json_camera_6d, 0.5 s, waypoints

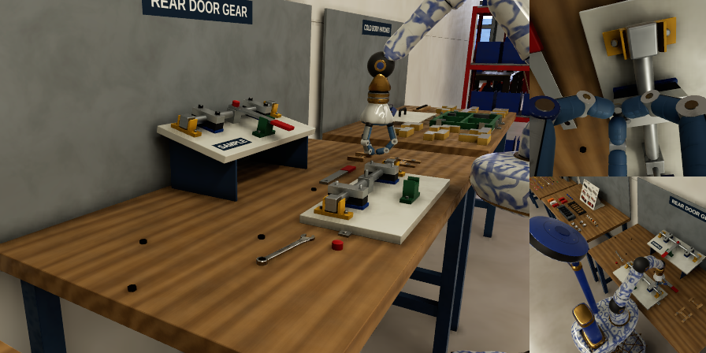R 317 -65 1330, -2 96 27, 29 26 -92, 10, tips 0 -13 133, 12 6 132, -11 6 133. Base. Camera 376, 0 -96 -26
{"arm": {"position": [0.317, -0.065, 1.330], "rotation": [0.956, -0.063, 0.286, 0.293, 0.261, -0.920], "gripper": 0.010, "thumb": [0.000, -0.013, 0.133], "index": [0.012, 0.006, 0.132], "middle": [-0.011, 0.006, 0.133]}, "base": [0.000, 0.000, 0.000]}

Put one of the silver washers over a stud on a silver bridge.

{"arm": {"position": [0.292, -0.046, 1.282], "rotation": [0.886, -0.108, 0.450, 0.463, 0.238, -0.854], "gripper": 0.000, "thumb": [0.000, -0.009, 0.130], "index": [0.007, 0.004, 0.129], "middle": [-0.006, 0.004, 0.129]}, "base": [0.000, 0.000, 0.000]}
